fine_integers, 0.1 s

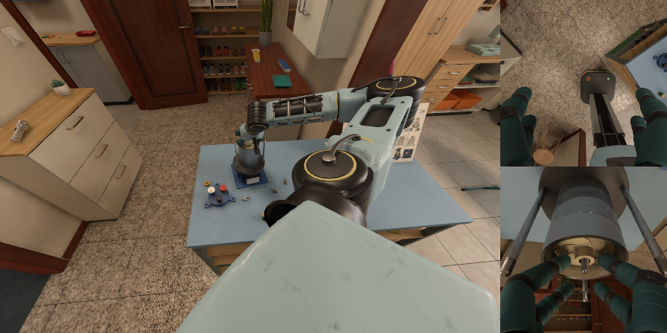R 403 -520 228, 41 -37 -83, 67 74 0, 29, tips 18 -22 131, 19 24 131, -19 20 130, -19 -19 131. L 440 182 560, 0 0 -100, 0 -100 0, 112, tips 19 66 131, 19 -66 131, -19 -66 131, -19 66 131. Base. Head -57 50. Camera 95 -66 697, 35 -54 -77, -83 -55 0
40300,-51972,22801,9239,24056,-2765,2904,1834,-2174,13111,1857,2350,13121,-1857,1961,13039,-1857,-1948,13067,44044,18157,56012,-31406,-2,23,11170,1857,6610,13104,1857,-6608,13104,-1857,-6609,13104,-1857,6614,13101,0,0,0,-9881,8697

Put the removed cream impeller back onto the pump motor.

40362,-51996,24452,9187,24080,-2745,3017,1833,-2160,13120,1857,2338,13129,-1857,2049,13056,-1857,-2086,13110,44059,18145,56010,-31405,-2,28,11170,1857,6610,13104,1857,-6608,13104,-1857,-6609,13104,-1857,6614,13101,4,-11,-4,-9876,8697
